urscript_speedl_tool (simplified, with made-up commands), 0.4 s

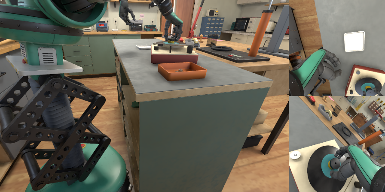R 159 91 890, -1 100 0, 88 1 47, 51, tips 15 14 124, 24 80 125, 7 80 126, -10 40 66, -21 40 59. L -76 6 1096, 60 57 -56, 42 -82 -39, 14, tips 15 -32 125, 24 -61 125, 6 -61 125, -10 -40 66, -21 -39 60. Base. Camera 1057, 1 47 88, 100 -1 0

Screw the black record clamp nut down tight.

right: speedl(in_tool([-0.002, -0.002, -0.002, 0.00, 0.00, 0.00]), a=5)
right: rq_move(145)
right: set_thumb([0.000, 0.013, 0.000])
right: set_index([-0.002, -0.013, 0.000])
right: set_middle([0.000, -0.015, 0.000])
right: set_ring([0.000, 0.000, 0.000])
right: set_little([0.000, -0.003, 0.001])
left: speedl(in_tool([0.000, 0.000, 0.000, 0.00, 0.00, 0.00]), a=5)
left: rq_move(217)
left: set_thumb([0.000, 0.000, 0.000])
left: set_index([0.000, 0.000, 0.000])
left: set_middle([0.000, 0.000, 0.000])
left: set_ring([0.000, 0.000, 0.000])
left: set_little([0.000, 0.000, 0.000])
set_base([0.000, 0.000, 0.000])
